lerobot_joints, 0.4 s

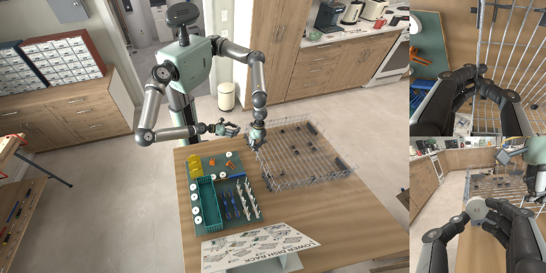R joints 45 58 -103 125 29 -14 133, 463 -35 138, 64 73 -24, 76 -65 2, 24, tips 0 -21 144, 23 20 146, 0 20 146, -23 13 144. L joints 92 -1 -109 61 -62 7 28, 636 -70 114, 14 -16 -98, 61 79 -4, 0, tips 0 1 142, 23 5 141, 0 -10 147, -23 -3 145. Torso joints 835. Base. Camera 914 -732 1014, -49 45 -75, 75 66 -10
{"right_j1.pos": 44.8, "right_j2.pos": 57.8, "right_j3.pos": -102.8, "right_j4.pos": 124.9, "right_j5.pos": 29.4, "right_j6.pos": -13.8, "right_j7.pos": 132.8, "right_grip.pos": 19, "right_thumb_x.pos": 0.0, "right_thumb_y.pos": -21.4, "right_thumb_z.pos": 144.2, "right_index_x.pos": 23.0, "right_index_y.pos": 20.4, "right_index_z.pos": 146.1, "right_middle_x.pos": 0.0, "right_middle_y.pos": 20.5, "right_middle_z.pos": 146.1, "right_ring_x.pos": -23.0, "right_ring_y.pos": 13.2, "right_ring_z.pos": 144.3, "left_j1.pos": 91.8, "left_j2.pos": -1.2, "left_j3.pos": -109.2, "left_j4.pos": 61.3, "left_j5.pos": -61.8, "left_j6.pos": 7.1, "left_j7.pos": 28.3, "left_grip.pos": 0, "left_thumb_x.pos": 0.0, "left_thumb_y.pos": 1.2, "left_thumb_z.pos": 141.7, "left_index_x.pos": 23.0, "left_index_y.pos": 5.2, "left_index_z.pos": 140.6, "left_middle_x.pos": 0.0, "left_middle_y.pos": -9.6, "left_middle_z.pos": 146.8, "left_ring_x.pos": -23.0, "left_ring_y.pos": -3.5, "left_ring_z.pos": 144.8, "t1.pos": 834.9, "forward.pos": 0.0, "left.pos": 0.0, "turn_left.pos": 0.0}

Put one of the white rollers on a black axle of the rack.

{"right_j1.pos": 44.7, "right_j2.pos": 57.8, "right_j3.pos": -102.8, "right_j4.pos": 124.9, "right_j5.pos": 29.5, "right_j6.pos": -13.8, "right_j7.pos": 132.7, "right_grip.pos": 8, "right_thumb_x.pos": 0.0, "right_thumb_y.pos": -10.4, "right_thumb_z.pos": 141.2, "right_index_x.pos": 23.0, "right_index_y.pos": 12.3, "right_index_z.pos": 144.1, "right_middle_x.pos": 0.0, "right_middle_y.pos": 11.4, "right_middle_z.pos": 143.1, "right_ring_x.pos": -23.0, "right_ring_y.pos": 13.7, "right_ring_z.pos": 144.2, "left_j1.pos": 95.6, "left_j2.pos": 3.5, "left_j3.pos": -104.6, "left_j4.pos": 61.0, "left_j5.pos": -64.8, "left_j6.pos": 15.4, "left_j7.pos": 25.2, "left_grip.pos": 0, "left_thumb_x.pos": 0.0, "left_thumb_y.pos": -27.7, "left_thumb_z.pos": 119.8, "left_index_x.pos": 23.0, "left_index_y.pos": 9.5, "left_index_z.pos": 138.9, "left_middle_x.pos": 0.0, "left_middle_y.pos": 14.4, "left_middle_z.pos": 134.8, "left_ring_x.pos": -23.0, "left_ring_y.pos": 12.7, "left_ring_z.pos": 135.7, "t1.pos": 835.3, "forward.pos": 0.0, "left.pos": 0.0, "turn_left.pos": 0.0}
